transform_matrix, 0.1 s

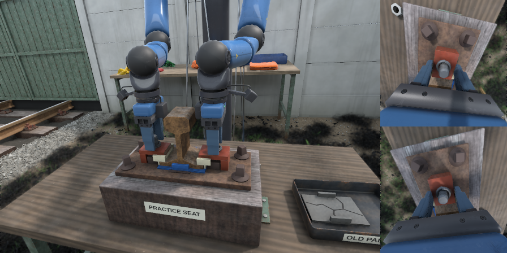R 575 -74 208, 0 0 -100, -100 -1 0, 54. L 572 102 208, 0 0 -100, 100 2 0, 54. Base. Camera 1072 192 486, -87 -27 -40, -27 96 -7
right matrix: 0.012 -1.000 0.001 0.575 -1.000 -0.012 -0.003 -0.074 0.003 -0.001 -1.000 0.208; gripper: 0.054
left matrix: -0.017 1.000 -0.002 0.572 1.000 0.017 -0.002 0.102 -0.002 -0.002 -1.000 0.208; gripper: 0.054
base: 0.000 0.000 0.000

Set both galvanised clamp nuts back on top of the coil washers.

right matrix: 0.030 -1.000 0.001 0.570 -1.000 -0.030 -0.003 -0.078 0.003 -0.001 -1.000 0.233; gripper: 0.050
left matrix: -0.069 0.998 -0.002 0.567 0.998 0.069 -0.002 0.104 -0.002 -0.003 -1.000 0.234; gripper: 0.050
